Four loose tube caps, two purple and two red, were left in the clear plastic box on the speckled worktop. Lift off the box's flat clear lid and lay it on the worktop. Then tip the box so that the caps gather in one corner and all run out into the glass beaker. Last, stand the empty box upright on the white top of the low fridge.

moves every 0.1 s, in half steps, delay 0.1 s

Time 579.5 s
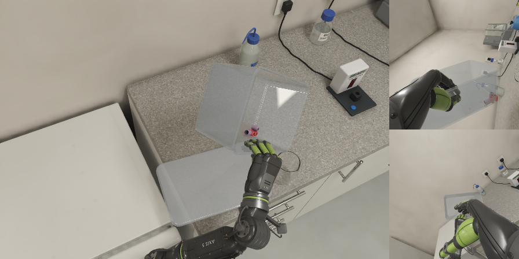C556 R596629315401514498498503600096t515488623i521606624m504606625r487607622l472604602e665692266 L546688369480534592444573461000t518460624i523447626m506451625r487453621l472451609e485737302

L498498496503500501500
L499502494509502505500
L502506490515504509500
L502512486523504512500
L504518480531502515500
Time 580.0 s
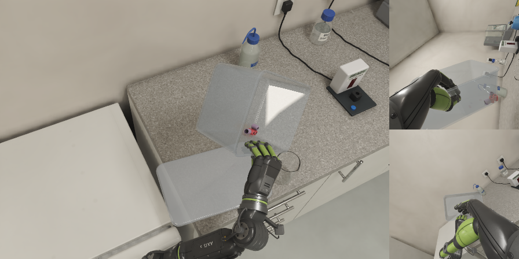C556 R596629315401514498498503600096t515488623i521606624m504606625r487607622l472604602e665692266 L546689368480528594440573465000t518460624i523447626m507450625r487453621l472451609e482738300

L505524478533500514500
L505526478534500511500
L505524478535500508500
L507522477534498507500
L508518479531498506500t495469484m498510494r502506497
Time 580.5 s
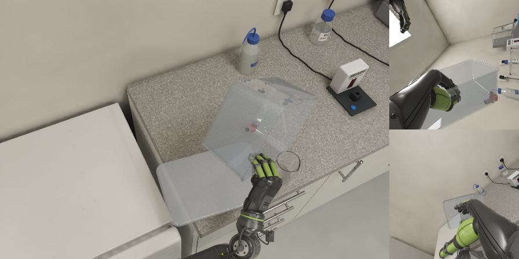C556 R596629315401514498498503600096t515488623i521606624m504606625r487607622l472604602e665692266 L547694363479498598432572487000t518460624i523447626m507450625r487453621l472451609e475743289

L508514483527498505500
L507508486522498505500
L507504486519498507500
L508500488518498510500
L508496488516498510500t495469484m502511493r501505497
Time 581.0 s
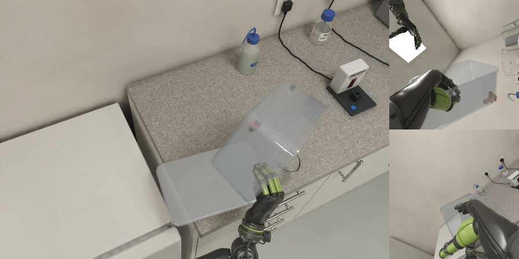C556 R596629315401514498498503600096t515488623i521606624m504606625r487607622l472604602e665692266 L550698359478475594428569501000t517460624i523447626m503451625r488453621l472451609e474745285

L508494488514498511500
L510494489515498513500
L510496489513498514500m497509495
L508498490511496510500
L504498494507498506500
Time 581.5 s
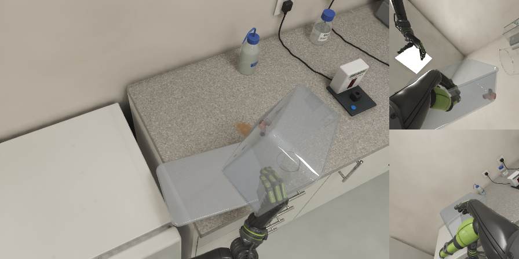C556 R596629315401514498498503600096t515488623i521606624m504606625r487607622l472604602e665692266 L553697356481461590420559508000t518460624i523447626m507450625r488453621l472451609e473743287

Lm501511494
hold
hold
hold
hold
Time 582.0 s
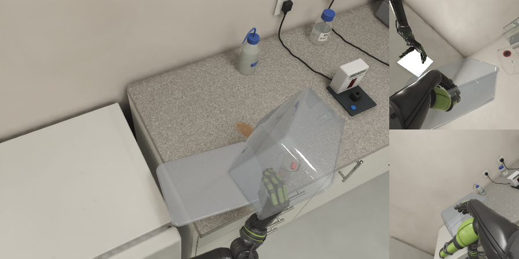C556 R596629315401514498498503600096t515488623i521606624m504606625r487607622l472604602e665692266 L554697355481458589418557509000t517460624i523448626m507450625r488452621l472451609e473743287

L497496499
hold
hold
hold
L497496499
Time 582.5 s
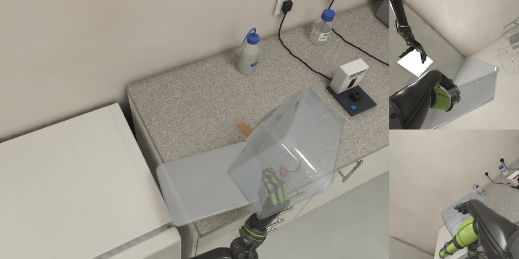C556 R596629315401514498498503600096t515488623i521606624m504606625r487607622l472604602e665692266 L554697355481458589418557509000t517460624i523448626m507450625r488452621l472451609e472743287

L494492501498500495500
L493486503493500490500
L490478507486500484500
L485470511480500480500
L483462512474500481500e530510498
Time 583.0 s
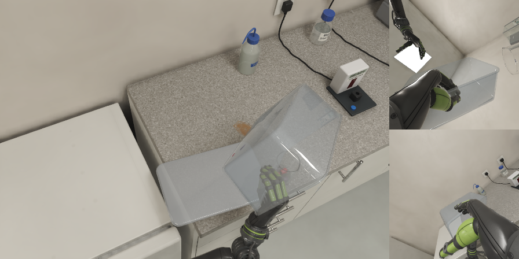C556 R596629315401514498498503600096t515488623i521606624m504606625r487607622l472604602e665692266 L552695357478465591423563506000t517460624i523448625m507450625r488452621l472451609e475744286

L486458513470498483500e537508505
L484456518467498486500e541502517
L479458522466498489500e536492532
L471462524466498489500e524482544
L462464528466498489500e514472551
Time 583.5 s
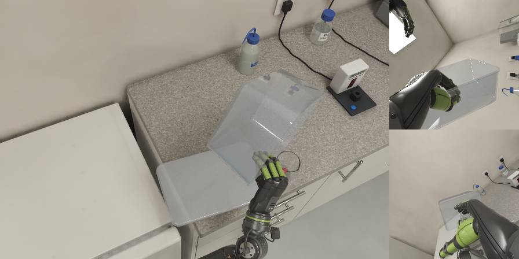C556 R596629315401514498498503600096t515488623i521606624m504606625r487607622l472604602e665692266 L548686362473496596433573484000t517460624i523448626m507450625r488452621l472451609e484745290

L449468534466498489500l501501499
L439474539467498486500
L425484538471498480500
L413496535476498476500
L402504531480496474500l502501500
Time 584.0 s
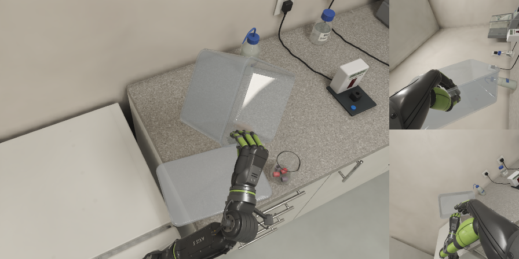C556 R596629315401514498498503600096t515488623i521606624m504606625r487607622l472604602e665692266 L533680372474530592444572460000t517460624i523448626m507450625r488452621l473451609e483738301

L398510527481494473500
L397514520483494473500e440494474
L397518516486494473500
L397520509486494473500
L397522505484492474500
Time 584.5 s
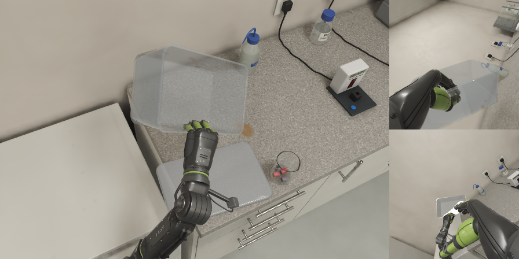C556 R596629315401514498498503600096t515488623i521606624m504606625r487607622l472604602e665692266 L506685378481553583465575444000t517460624i523448626m507450625r488452621l474451609e467735296

L398520498486492473500
L397522492486492473500
L397524485486494473500
L397524481488494473500
L400524477488494474500
